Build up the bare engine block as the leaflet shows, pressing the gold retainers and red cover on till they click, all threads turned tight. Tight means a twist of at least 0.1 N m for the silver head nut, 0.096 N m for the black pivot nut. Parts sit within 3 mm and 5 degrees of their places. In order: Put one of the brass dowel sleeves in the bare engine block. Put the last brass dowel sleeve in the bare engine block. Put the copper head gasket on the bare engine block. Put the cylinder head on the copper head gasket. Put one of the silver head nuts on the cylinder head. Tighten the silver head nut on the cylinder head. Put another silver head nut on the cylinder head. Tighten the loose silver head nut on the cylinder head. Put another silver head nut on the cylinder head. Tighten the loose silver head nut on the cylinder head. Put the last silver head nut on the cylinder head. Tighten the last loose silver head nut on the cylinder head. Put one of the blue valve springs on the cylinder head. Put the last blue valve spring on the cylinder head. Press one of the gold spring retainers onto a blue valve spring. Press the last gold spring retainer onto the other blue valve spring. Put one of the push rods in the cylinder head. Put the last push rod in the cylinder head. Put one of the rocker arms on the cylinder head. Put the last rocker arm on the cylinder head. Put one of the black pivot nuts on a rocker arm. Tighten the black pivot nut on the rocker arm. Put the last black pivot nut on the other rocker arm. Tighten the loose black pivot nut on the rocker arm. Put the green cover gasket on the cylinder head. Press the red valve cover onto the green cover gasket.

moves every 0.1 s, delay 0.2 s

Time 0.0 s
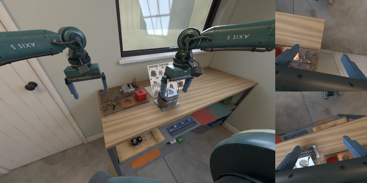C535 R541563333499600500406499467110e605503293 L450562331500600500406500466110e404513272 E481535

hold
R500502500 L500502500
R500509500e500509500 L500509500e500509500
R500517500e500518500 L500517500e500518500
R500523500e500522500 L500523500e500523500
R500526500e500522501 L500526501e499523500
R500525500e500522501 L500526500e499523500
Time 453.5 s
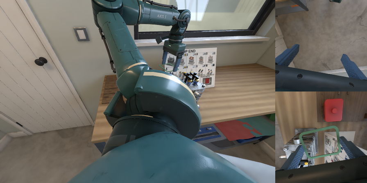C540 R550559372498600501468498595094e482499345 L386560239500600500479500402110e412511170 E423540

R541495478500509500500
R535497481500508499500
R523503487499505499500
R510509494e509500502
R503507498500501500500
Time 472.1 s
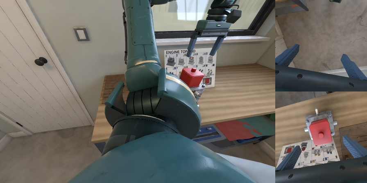C540 R573538359499600500401499485110e500489342 L386560240500600500479500402110e412511170 E423540

done
